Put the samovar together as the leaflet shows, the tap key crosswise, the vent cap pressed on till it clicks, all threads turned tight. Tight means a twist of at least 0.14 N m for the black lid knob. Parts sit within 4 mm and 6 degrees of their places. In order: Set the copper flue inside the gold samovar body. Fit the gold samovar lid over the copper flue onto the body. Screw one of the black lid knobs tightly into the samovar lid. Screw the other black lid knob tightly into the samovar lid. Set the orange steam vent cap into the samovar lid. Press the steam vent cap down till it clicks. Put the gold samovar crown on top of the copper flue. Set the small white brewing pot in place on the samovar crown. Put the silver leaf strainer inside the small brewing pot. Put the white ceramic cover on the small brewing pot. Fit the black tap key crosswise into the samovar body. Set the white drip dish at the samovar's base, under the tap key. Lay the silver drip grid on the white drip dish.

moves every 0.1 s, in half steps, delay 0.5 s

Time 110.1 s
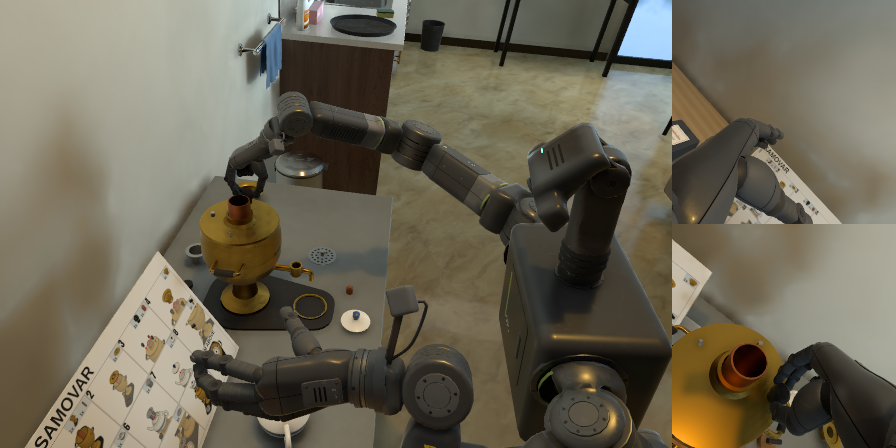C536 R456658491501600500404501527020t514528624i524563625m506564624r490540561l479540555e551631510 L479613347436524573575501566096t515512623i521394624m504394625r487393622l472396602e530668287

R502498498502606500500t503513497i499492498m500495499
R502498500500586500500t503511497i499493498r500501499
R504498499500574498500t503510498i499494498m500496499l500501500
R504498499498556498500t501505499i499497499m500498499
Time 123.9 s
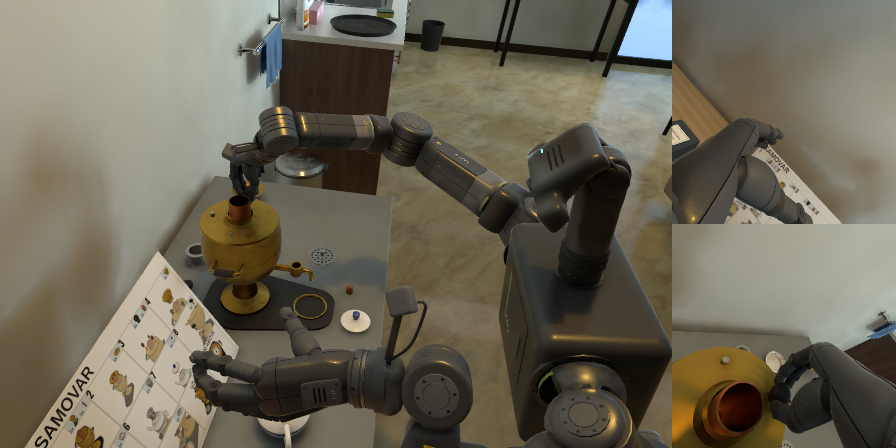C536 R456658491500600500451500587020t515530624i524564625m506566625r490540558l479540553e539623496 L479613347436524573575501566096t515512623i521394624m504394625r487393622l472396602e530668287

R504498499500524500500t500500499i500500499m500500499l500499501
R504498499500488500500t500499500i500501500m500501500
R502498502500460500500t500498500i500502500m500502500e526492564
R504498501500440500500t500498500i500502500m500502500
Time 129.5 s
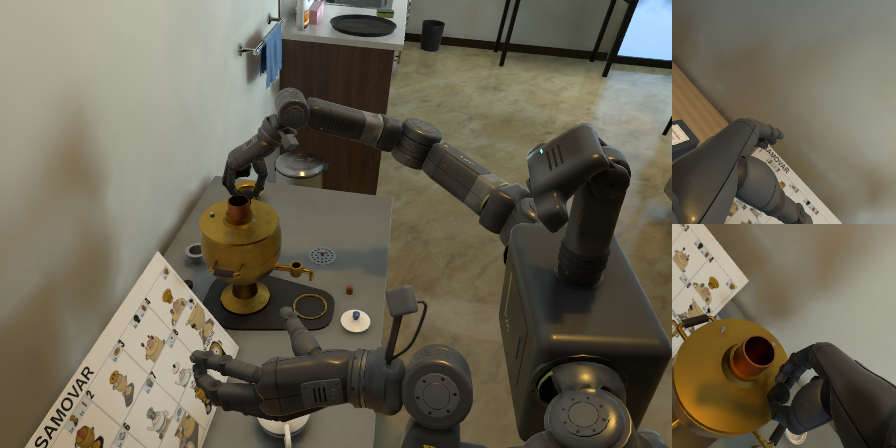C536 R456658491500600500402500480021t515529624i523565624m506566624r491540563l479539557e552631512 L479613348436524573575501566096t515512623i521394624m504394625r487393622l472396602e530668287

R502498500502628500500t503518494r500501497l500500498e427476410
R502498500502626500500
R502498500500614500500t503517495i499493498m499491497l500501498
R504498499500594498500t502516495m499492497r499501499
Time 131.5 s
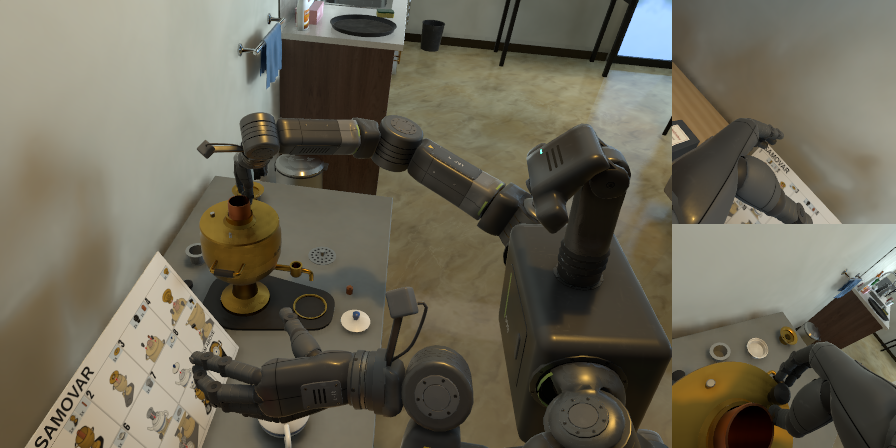C536 R455658490500600500449500586032t514524624i524570625m506571625r491541557l478541552e543624501 L479613347436524573575501566096t515512623i521394624m504394625r487393622l472396602e530668287

R500498502498426502500t500503500i500496500m500496500l500500501
R500498500498464502500i499499500m500498499
Rt501510498i499496499m500495498r500501498l500500498
Rt501519495i499493498m499492497r500500497
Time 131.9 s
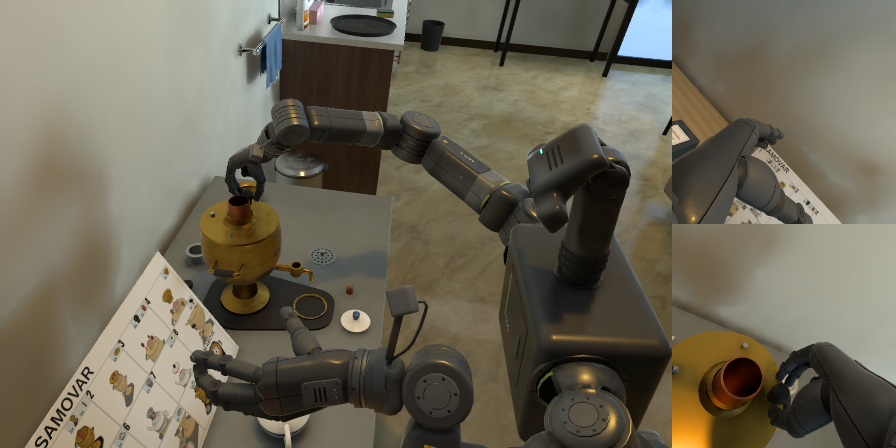C536 R456658490501600501402501521030t515524624i524569625m506569625r490540564l479539558e552628511 L479613347436524573575501566096t515512623i521394624m504394625r487393622l472396602e530668287

Rt502520494i499492498m499492497l501500497
R502498500500518498500t502520493i499491497m499490496r500500497l501500497
R502498500500556498500t502520494m500489496r500500497
R502498500502592498500r500500497l500500498e496472491
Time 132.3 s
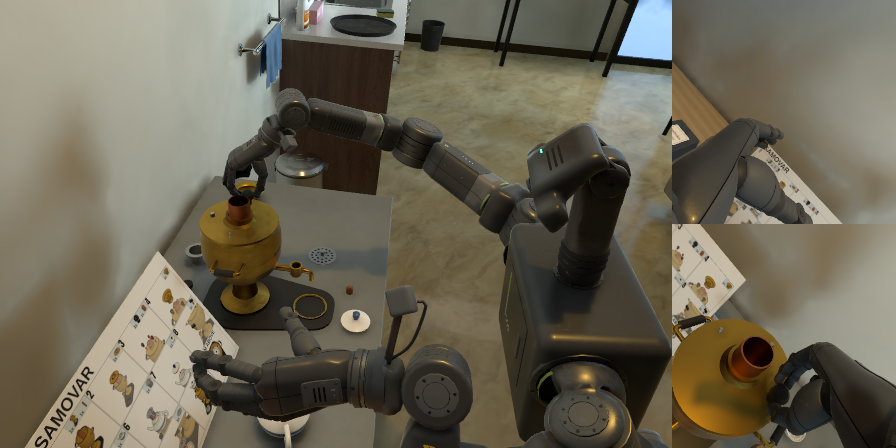C536 R456658490500600500402500479024t515526624i524565625m506565625r490540566l479539560e552631512 L479613348436524573575501566096t515512623i521394624m504394625r487393622l472396602e530668287

R502498500502614500500r500500497l500500498
R502498500500624500500t502518494i499492498l500500498
R502498500500628502500t502516495i499493498m500491497r500501497l500501498e445466438
R502498500500630500500l500501498
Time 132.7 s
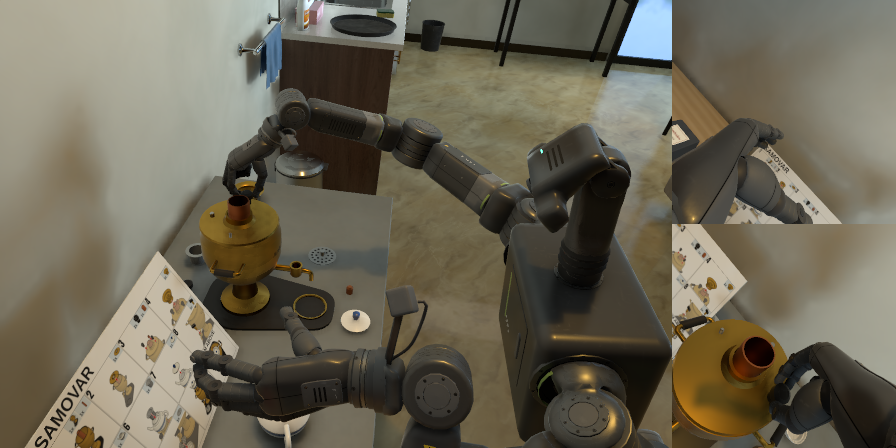C536 R456658490500600500401500485020t515529624i524564625m506565625r490540562l479539556e552631512 L479613348436524573575501566096t515512623i521394624m504394625r487393622l472396602e530668287

R502498500502628500500t501515496i499494499r500501498l500501498
R502498498500622500500t501514496i499495499m500492497r500501498
R503498497500604500500t501513497l500501499
R503498497500584498500t502511497i499496499m500494498r500501499l500501499
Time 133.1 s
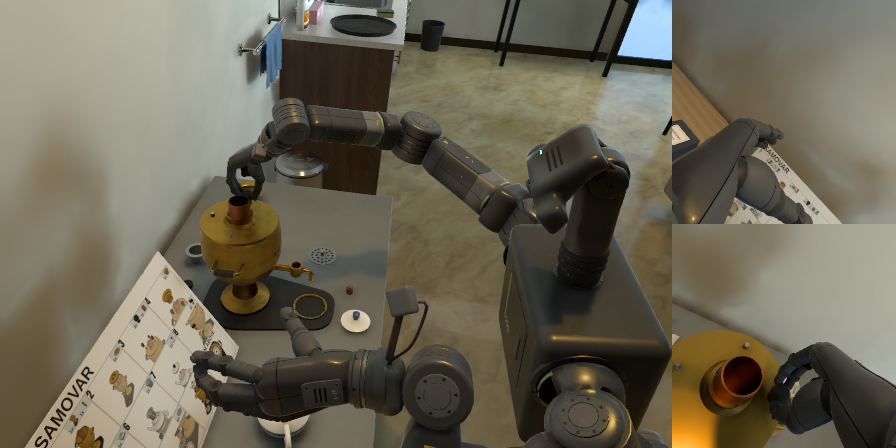C536 R456658490501600499417501555020t515529624i524563625m506565625r490540559l479540554e547625505 L479613347436524573575501566096t515512623i521394624m504394625r487393622l472396602e530668287

R504498499500572498500t502510498r499502499
R504498499500556498500t501505499i499498500m500497500r500501500
R504498499500532500500t500501500i500499500m500499500r500499500l500499501
R504498499500500500500t500499500i500501500m500501500
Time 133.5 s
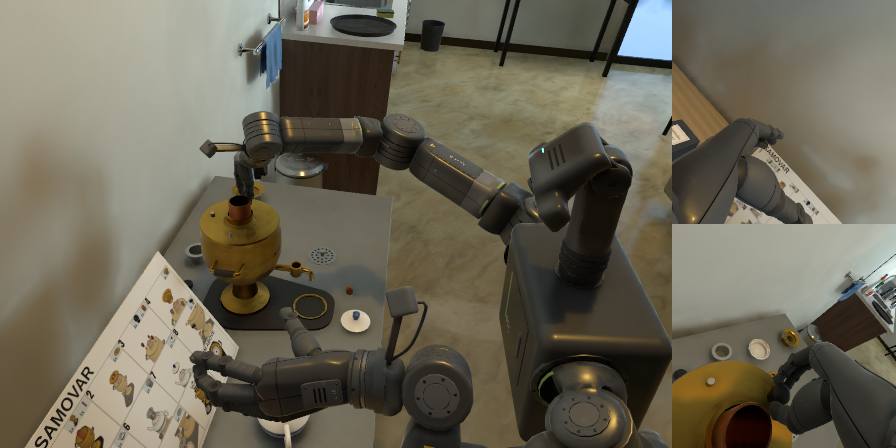C536 R455658491499600500482500598021t515529624i524564625m507565625r490541557l478541552e534622487 L479613347436524573575501566096t515512623i521394624m504394625r487393622l472396602e530668287

R504500499500466500500t500498500i500501500m500501499e521492557
R504500501498444500500t500498500i500502500m500501499
R504500501498434500500t500497499i500502499m500502499
R502498502498418500500t500495500i500505500m500504500r500499502l501499502
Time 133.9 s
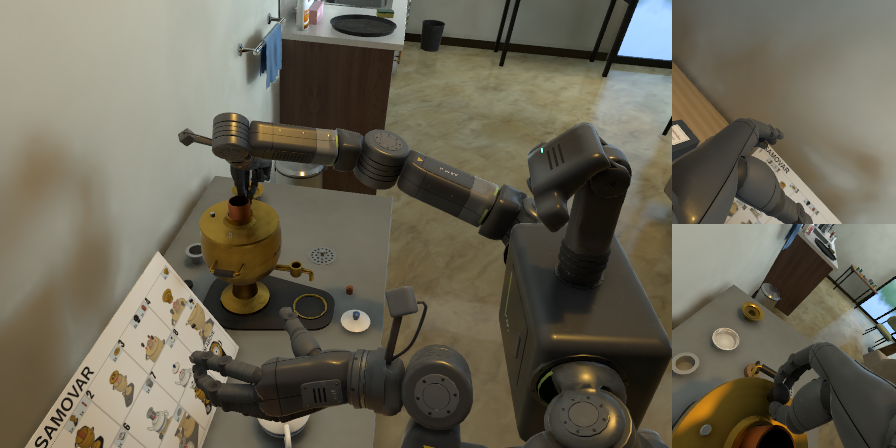C536 R455658491500600500526500597022t515528624i524564625m507566626r490542556l478542551e527623471 L479613347436524573575501566096t515512623i521394624m504394625r487393622l472396602e530668287

R502498500500396500500r500499506l501499504e561502599
R504498501500380500500r500499505l501499503
R504498501498376500500t500499500
R502498502498374500500r500501504l500499504e566524577
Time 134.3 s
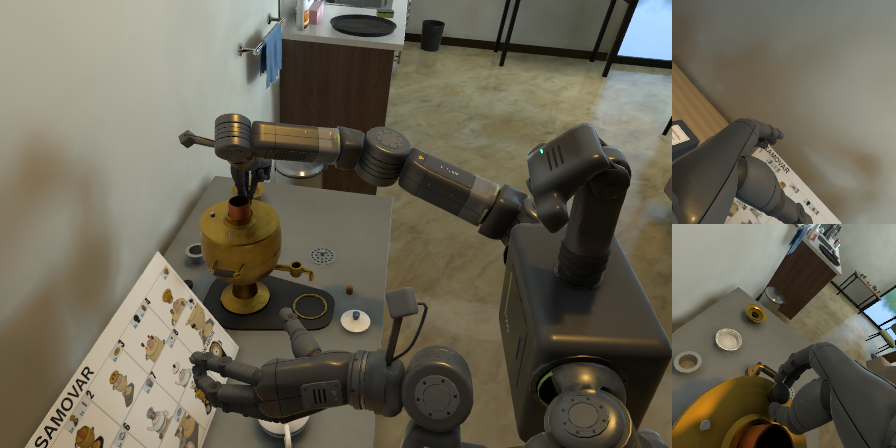C536 R456658490500600500504500600026t515526624i524566626m507568625r490541556l478541552e532622484 L479613347436524573575501566096t515512623i521394624m504394625r487393622l472396602e530668287

R502498500498372500500t500502500i499498500m499499500r500501505l500500504
R502496500500376502500t500505500i499494500m499495500
R500496500498384502500
R500496502498406502500t500504500m500495500
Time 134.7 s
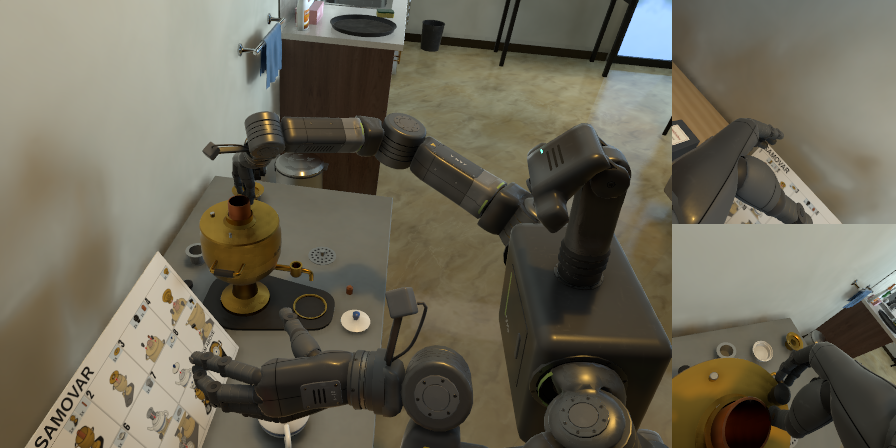C536 R456658490501600500440500580034t515522624i524571626m507571625r490540561l479540555e545624503 L479613347436524573575501566096t515512623i521394624m504394625r487393622l472396602e530668287

R500498502498444500500t500501500m500499500
Rt501508498i500495499m500497499r500500498l501500499
R502498498500494500500t502516495i499491497m500493497r500500497l501500497
R502498500500516500500t502521493i499490496m500491496e504490501
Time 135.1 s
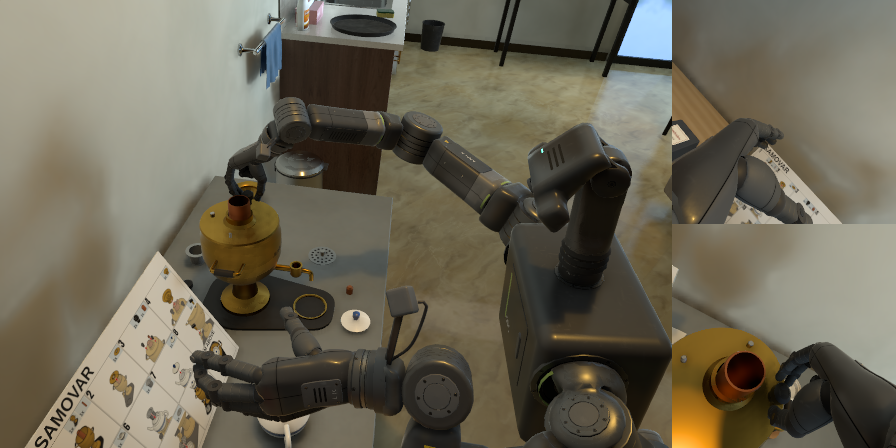C536 R456658490501600501401501512028t515525624i523567626m506569625r490541566l478539559e553629512 L479613347436524573575501566096t515512623i521394624m504394625r487393622l472396602e530668287

R502498500500554500500t502519494i499490497r500500497
R502496500500592500500t502519494i499490497m500492497r500500497l500500498
R502496498500614500500l500500498
R502496498500624500500r500500497l500501498e460468458
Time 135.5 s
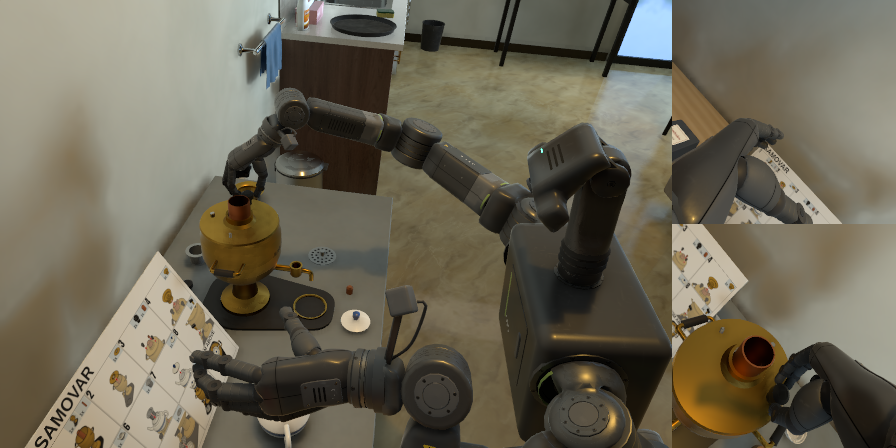C536 R456658491501600500402501478023t515527624i524565626m506566625r490541565l479539559e552631511 L479613347436524573575501566096t515512623i521394624m504394625r487393622l472396602e530668287

R500496498502628500500i498490497l501501498
R500496500502630500500r500500497l500501498
R500496500502630500500e425480402
R502496500502624500500t504518495r499501498l500501498
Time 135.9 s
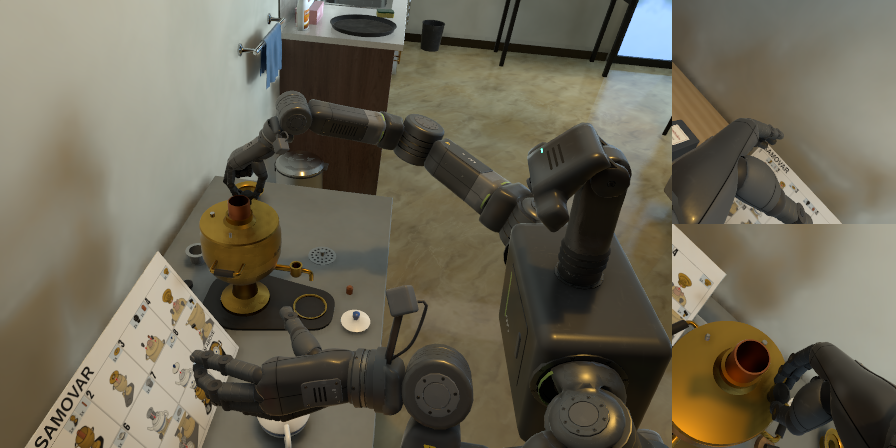C536 R456658491501600500401501516020t514529624i524564625m506565624r490540562l479540556e552627511 L479613348436524573575501566096t515512623i521394624m504394625r487393622l472396602e530668287

R503496497502604500500
R503498497500584500500t504517495i498491497r499501499
R504498499500572500500t504516496i498492498m499493498r500501499
R504498499500560500500t502508498i499495499m500496499
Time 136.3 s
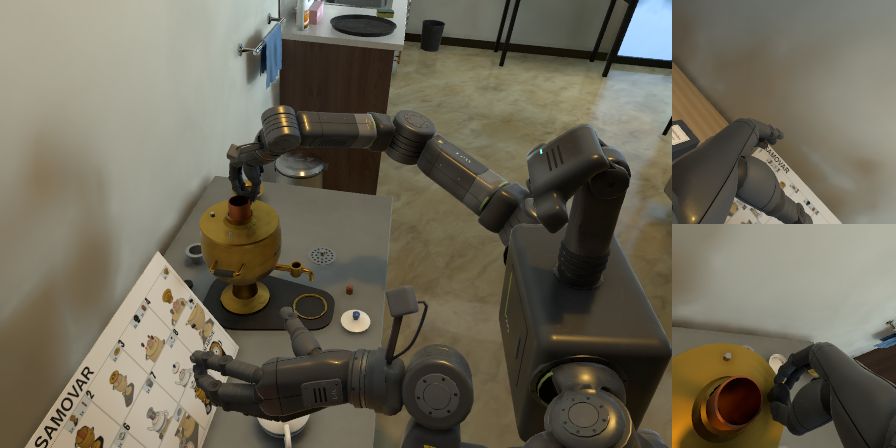C536 R455658491500600499445501583020t514529624i524563625m506565624r491540559l479541553e540623497 L479613347436524573575501566096t515512623i521394624m504394625r487393622l472396602e530668287

R506498499500536498500t500501500i500499500m500499500r500500501
R504498499500504500500t499499500i501500500m501501500r500499501
R504498499500468500500t500498500i500501500m500501500e517492549
R502498502500446500500t500498499i500502499m500502499
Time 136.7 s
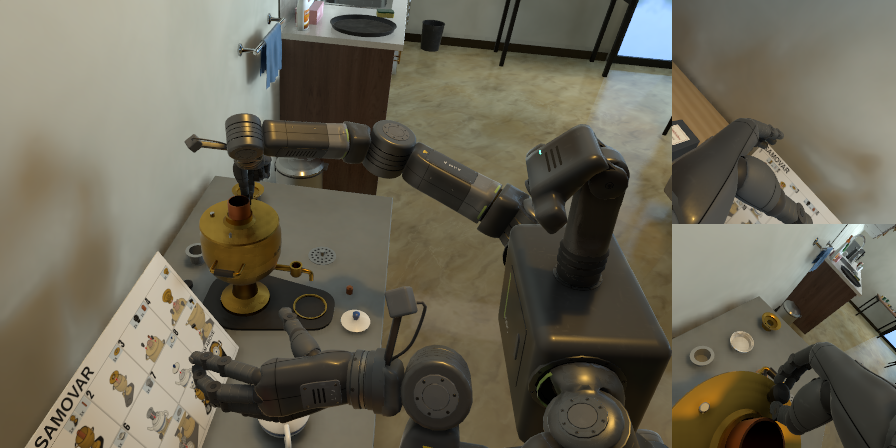C536 R455658491499600500506500600021t514529624i524564625m506565625r490541557l479542551e530623479 L479613347436524573575501566096t515512623i521394624m504394625r487393622l472396602e529668287

R504498501500434500500t500497499i500502499m500502499
R504500501500420500500t499495500i500503500m500504500e549494592
R504498499498398500500m500502500
R504498501498382498500t500498500
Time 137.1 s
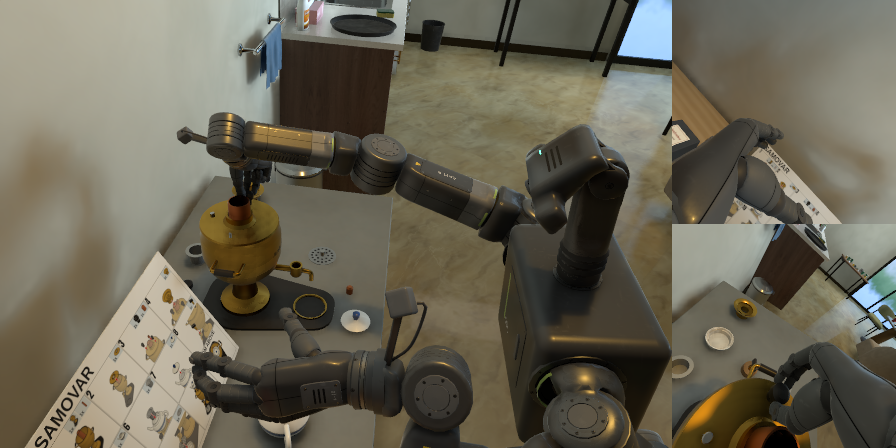C536 R455658490500600500524500597024t514528624i525566626m506567625r490541558l479542551e528623475 L479613347436524573575501566096t515512623i521394624m504394625r487393622l472396602e530668287

R504496501498374500500t500499500i500502500r500500502l500499501e572514595
R502498502500374500500m500501501l501497503
R502498500498374500500t501499501i499499500r500499506l500498505
R502498500498376500500t501504501i499495500m500496501r500499507l500499507
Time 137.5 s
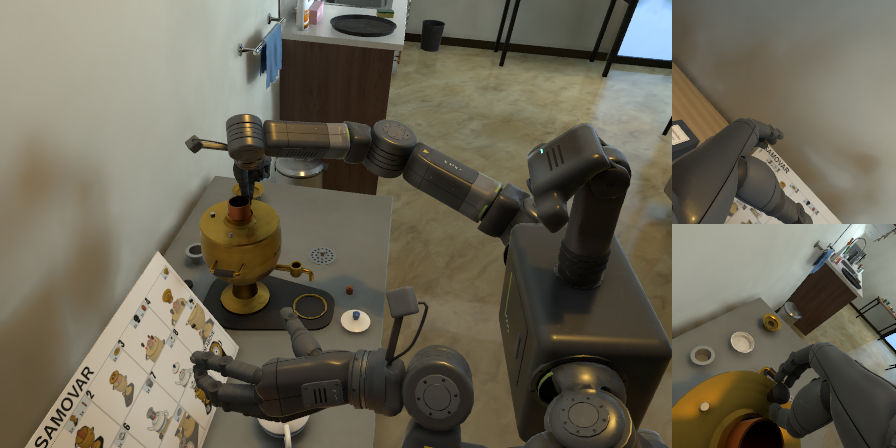C536 R455658490500600500478500598030t514524623i525568625m506570625r490541558l479542551e537622493 L479613347436524573575501566096t515512623i521394624m504394625r487393622l472396602e530668287

R500498502498384502500m500495500r500500506
R500496502498404502500t500505500i500496500m500494500e506520509
R500496502498442502500t500501500i500499500m500499500
R502496500498476502500t501507498i500497499m500497498r500500499l501500499
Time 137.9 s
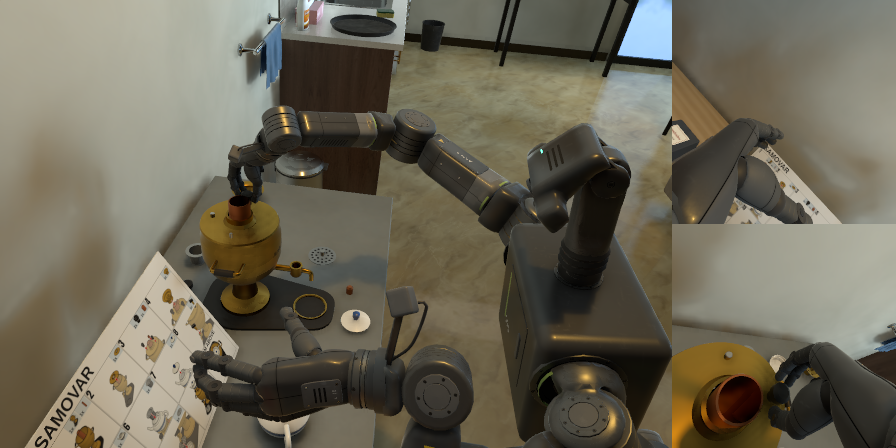C536 R456658490501600500414501551033t514522624i524570625m506571625r490541559l479539553e550625508 L479613347436524573575501566096t515512623i521394624m504394625r487393622l472396602e530668287

Rt501515496i499493498m500494497r500500497l501500497
Rt502520494i499490497m499491496
R500496498500504500500r500500497
R502496498500534500500t502519494i498489497m499490497r500500497l500500498
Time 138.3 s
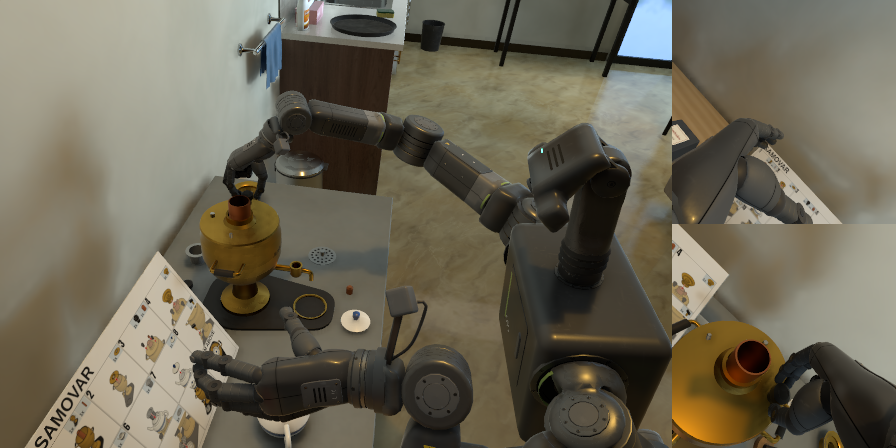C536 R456658491501600500401501484025t515526624i524566626m506566626r490540566l478539559e553630512 L479613348436524573575501566096t515512623i521394624m504394625r487393622l472396602e530668287

R502496498502572498500m500490497l500500498
R504498499502602500500t502519494i498490497r500500497l501501498
R502498500500618500500m500491497r500500497l501501498
R502498500500626500500t502517495i499492498m500492497l500501498e454464449
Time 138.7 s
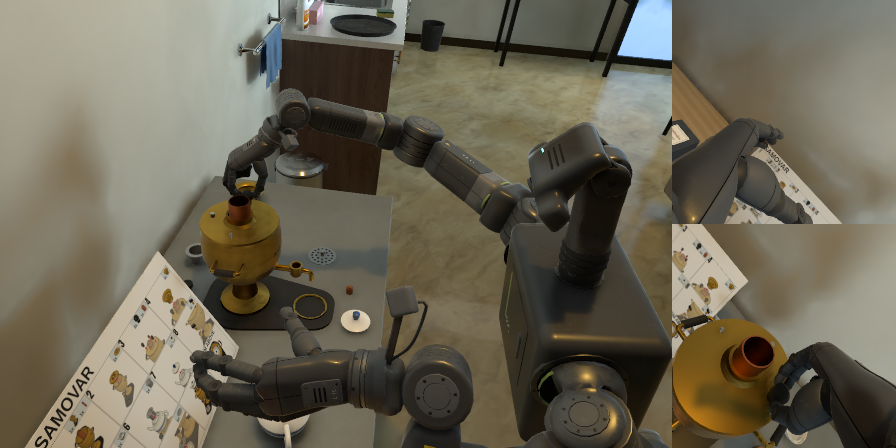C536 R456658491500600500402500479021t515529624i524564625m506565625r490540563l479539557e553630512 L479613347436524573575501566096t515512623i521394624m504394625r487393622l472396602e530668287

R500498500500630500500t502515496i499493498m500493498r500501497l500500498
R500498500502630500500t502513497i499494498m500494498l500500498
R500498500502630500500t502511497m500495498l500501498
R504498499502616498500t502510498i499496499m500496499r499501499
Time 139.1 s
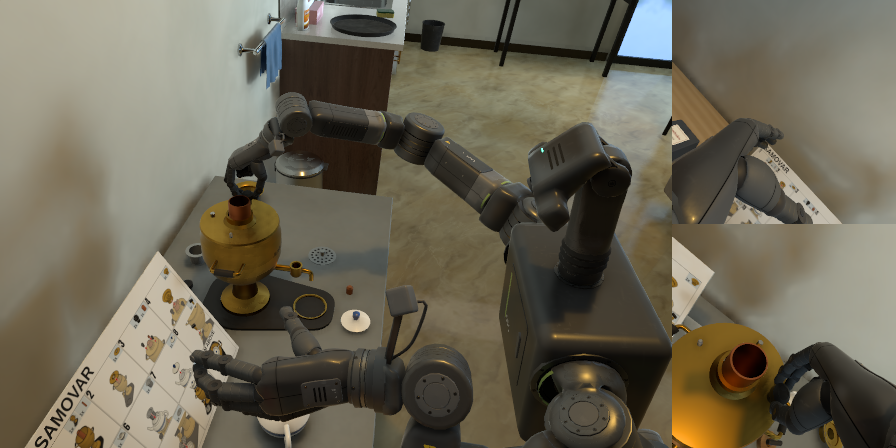C536 R456658490501600500403501525021t515529624i524563625m506564625r490540560l479540555e551626510 L479613347436524573575501566096t515512623i521394624m504394625r487393622l472396602e530668287

R504498499500594498500t502509498e440500397
R504498499500578500500t502508498r499501499
R504498499500568500500t501506499i499497499m500497499
R506500499500548500500t500502500i500499500m500499500
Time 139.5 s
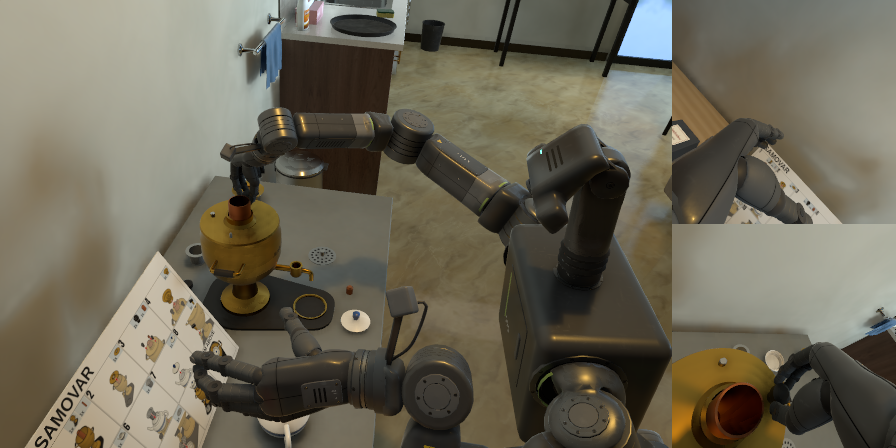C536 R455658491500600499453500589021t514528624i524563625m506565625r490541557l479540552e539622495 L479613347435524573575501566096t515512623i521394624m504394625r487393622l472396602e529668287

R504498499500520500500t500499500i500501500m500500499r500500501
R504498499500484500500i500501500m500501500
R504498499500456498500t500498500i500502500m500501500
R504498501500438500500t500497500i500502500m500502500e538486586
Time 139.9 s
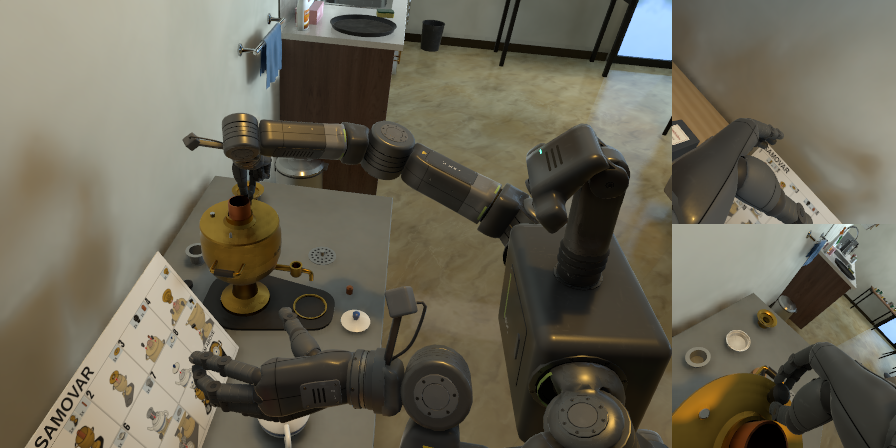C536 R455658491499600500513500599022t515528624i524564625m506565626r490542556l478541551e529622476 L479613347436524573575501566096t515512623i521394624m504394625r487393622l472396602e530668287

R502498502500428500500t500494500i500505500m500505500r500499501l500500501
R502500502498410500500r500498503l500499504
R502500502498390500500m500502500r500499506l500499503
R504498501498376500500t501499500l501498505
